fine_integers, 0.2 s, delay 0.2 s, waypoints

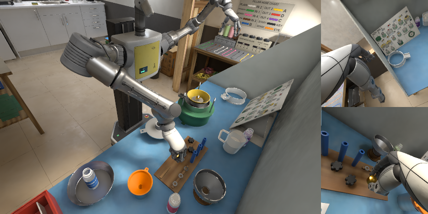R 634 -309 853, 0 0 -100, 98 -21 0, 17, tips 16 33 134, 26 67 135, 7 65 135, -12 47 60. L 386 555 1196, 0 0 -100, -100 0 0, 104, tips 9 10 133, 25 -112 135, 7 -113 135, -11 -113 131. Base. Camera 812 -668 1464, -48 59 -65, 74 67 7
63393,-30858,85259,24398,19756,14,1690,1570,3294,13371,2588,6678,13527,664,6529,13521,-1151,4688,6015,38569,55497,119623,22194,-22194,-4,10370,876,995,13308,2490,-11244,13485,651,-11259,13531,-1134,-11327,13128,0,0,0

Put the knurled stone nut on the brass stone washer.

63305,-30724,88292,24499,19777,61,265,1840,6268,12186,2284,5052,12923,564,5056,12815,-1157,4656,6042,38517,55434,119636,22200,-22197,1,10370,876,995,13308,2490,-11244,13485,651,-11259,13531,-1134,-11327,13128,-20,15,-4
